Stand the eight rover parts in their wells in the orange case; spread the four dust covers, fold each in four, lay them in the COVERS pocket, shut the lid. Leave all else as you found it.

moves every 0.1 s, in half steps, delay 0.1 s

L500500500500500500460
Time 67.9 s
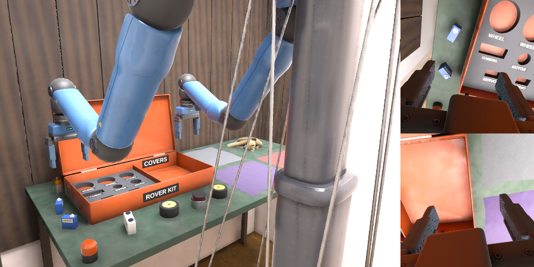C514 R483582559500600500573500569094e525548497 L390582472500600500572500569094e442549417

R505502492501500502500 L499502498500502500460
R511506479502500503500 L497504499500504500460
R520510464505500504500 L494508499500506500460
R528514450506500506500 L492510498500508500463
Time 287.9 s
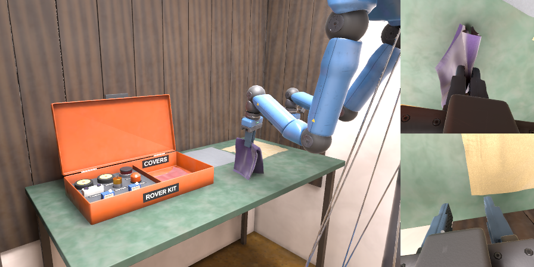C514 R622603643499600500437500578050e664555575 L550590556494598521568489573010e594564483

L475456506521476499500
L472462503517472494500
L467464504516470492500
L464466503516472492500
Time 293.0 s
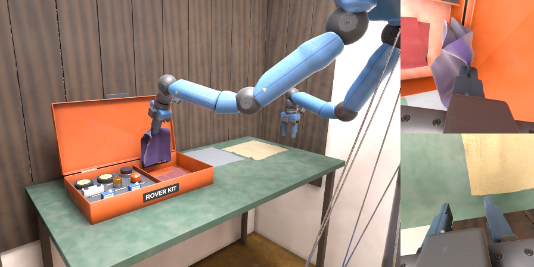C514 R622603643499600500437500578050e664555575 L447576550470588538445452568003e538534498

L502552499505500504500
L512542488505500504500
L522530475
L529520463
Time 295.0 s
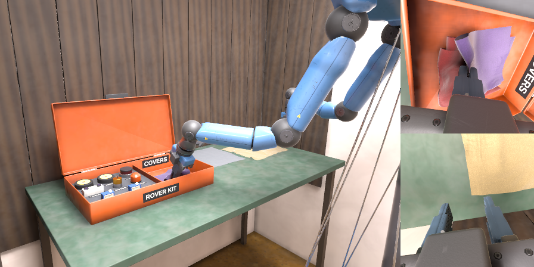C514 R622603643499600500437500578050e664555575 L471613520470588537445453569003e566558480

hold
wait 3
L500500500500500500527
hold
hold
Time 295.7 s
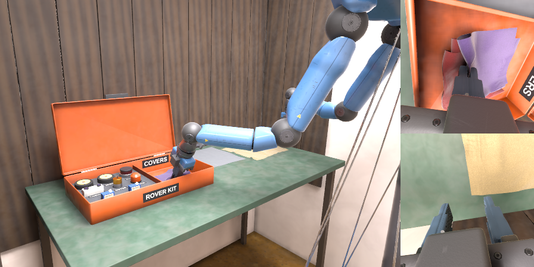C514 R622603643499600500437500578050e664555575 L472614520471588537445453569003e566558480

L500498500
hold
hold
hold
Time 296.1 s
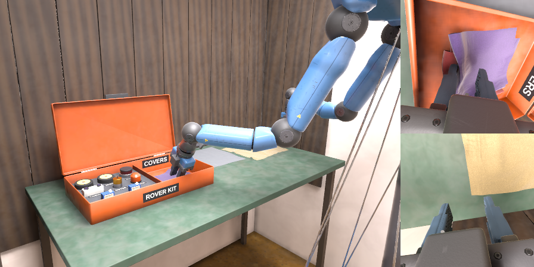C514 R622603643499600500437500578050e664555575 L472614520471588537445453569030e566558480

hold
L504486495
L508470490
L513450487497500499500
L519438486496500498500
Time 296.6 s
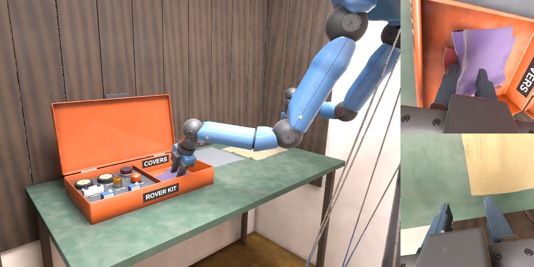C514 R622603643500600500437500578050e664555575 L473610519471589536444454569030e567558479

L536436497494500494500
L549444515491500494500
L561464538488500491500
L570484553487500490500
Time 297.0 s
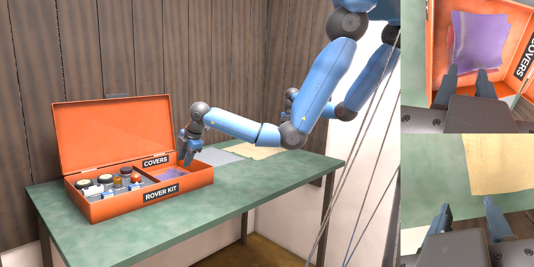C514 R622603643500600500437500578050e664555575 L481597520474591531443459571030e571560479

L573492561488500488500
L573494561488500488500
L573496561488502488500
L571498562489502490500
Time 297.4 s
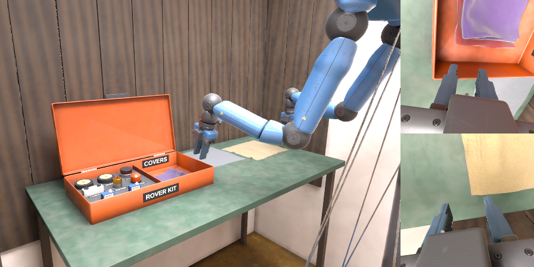C514 R622603643500600500437500578050e664555575 L497595533482596522440471575030e576561484

L571502562491500494500
L569504563494500494500
L570506565497500495500
L569506566497500495500
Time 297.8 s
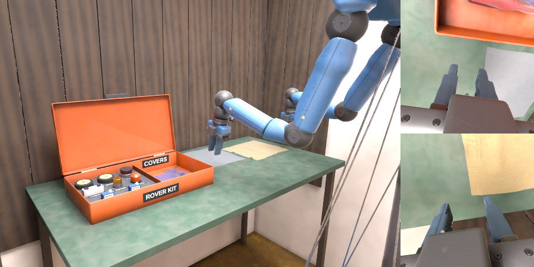C514 R622603643500600500437500578050e664555575 L513595547486598516439479576030e580561488

L569508563495500496500
L567508562495500496500
L568508564497500495500
L569506566497500495500
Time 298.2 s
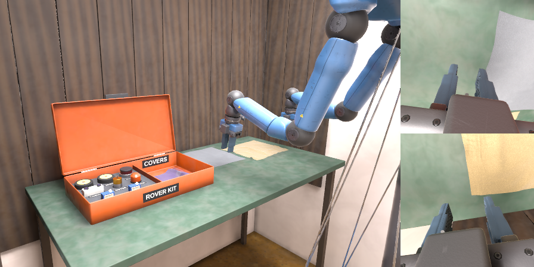C514 R622603643500600500437500578050e664555575 L529597561489599512438484577030e583561493

L569506563495502496500
L569506563495502496500
L569508563497500495500
L568508564497500495500
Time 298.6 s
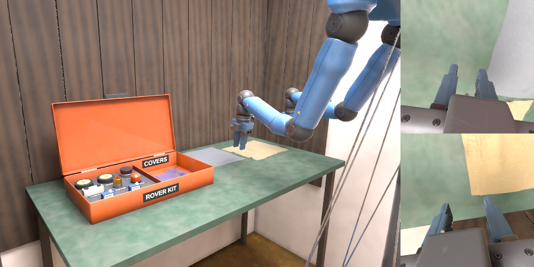C514 R622603643500600500437500578050e664555575 L544599575492599508438489578030e585559501

L568508564494500494500
L568506564495500496500
L569506563497500495500
L568506561497500495500
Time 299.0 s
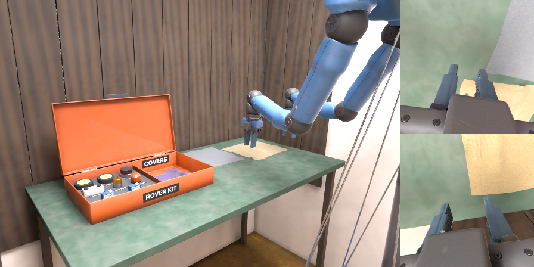C514 R622603643500600500437500578050e664555575 L559601590495600504438494578030e587555511

L561504557497500495500
L555504551498500497500
L545504543498500497500
L537502534
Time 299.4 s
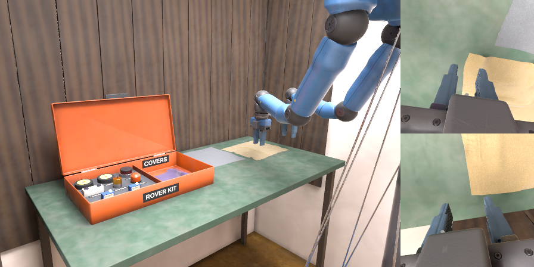C514 R622603643500600500437500578050e664555575 L573602602498600501437498578030e590549522

L527502525499500498500
L520502518
L511500510
hold
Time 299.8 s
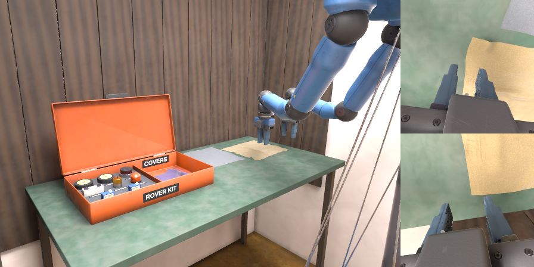C514 R622603643499600500437500578050e664555575 L578603607499600500437500578030e592545528

hold
hold
hold
B501500500
B506502499
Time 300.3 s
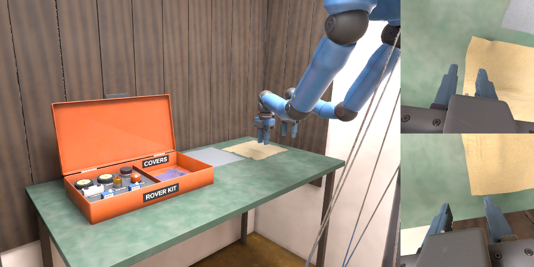C514 R622603643499600500437500578050e664555575 L578603607499600500437499578030e592545528

B513503497
B519505496
B524506496
B528507495
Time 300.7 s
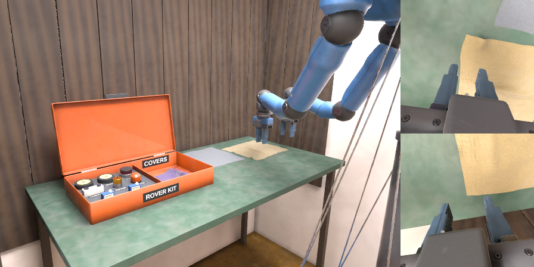C514 R620602646499600500438499578050e660555578 L575603611499600501438499578030e588545532

B529506495
B528506495
B527506495
B523506495
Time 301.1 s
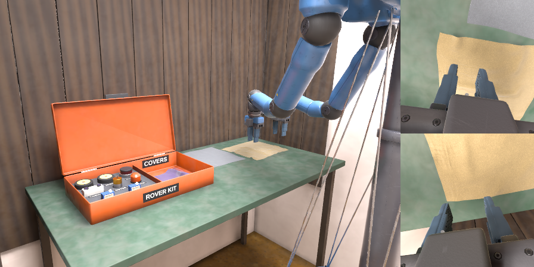C514 R611603655500600500439500579050e651555586 L566603620500600500439500579030e579545541

B518505497
B512503498
B506501499
hold
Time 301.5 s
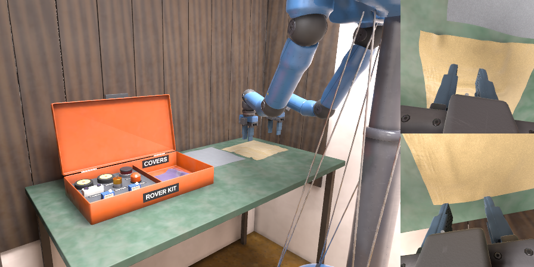C514 R606603661500600500440500580050e646555591 L561603627500600500440500580030e572545547

L505496497
hold
hold
hold
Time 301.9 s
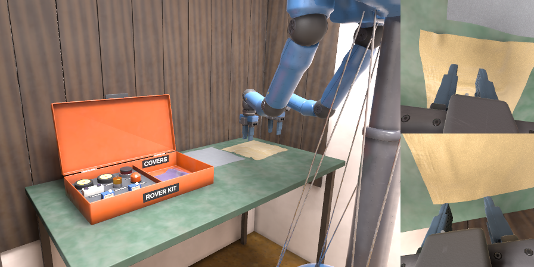C514 R607603660499600500440499580050e646555592 L562603627499600500440499580030e572545547

R494512509 L493512504500498500520
R491522515500498500500 L490522506
R491528520500496500500 L486528508500496500500
R489532523500496500500 L483534510
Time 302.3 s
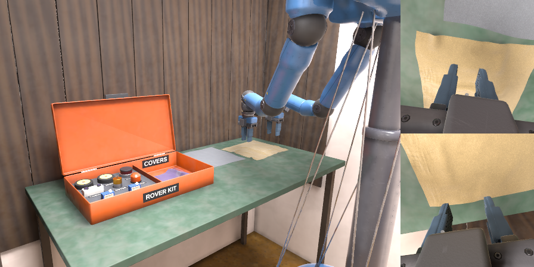C514 R605605662500600500439500580050e645554593 L560606627499600500439499579030e572544548

R487534525500496500500 L481538512500496500500
R485534526500496500500 L481536512500496500500
R488536522500496500500 L485538509500496500500
R490538518502496499500 L489538509500496500500
